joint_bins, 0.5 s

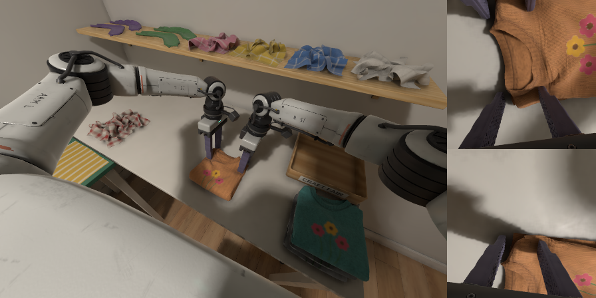R joints 87 -8 -104 52 -75 76 -27, 480 94 798, -13 10 -99, -99 7 14, 53. L joints 92 38 -109 81 -79 79 126, 491 232 798, -15 -2 -99, -98 8 15, 55. Torso joints 314. Base. Head 24 49. Camera 140 31 1280, 60 27 -76, 41 -91 0

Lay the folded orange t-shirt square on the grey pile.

126 126 130 121 132 133 123 81 127 126 128 123 133 134 124 82 128 128 128 128 128 128
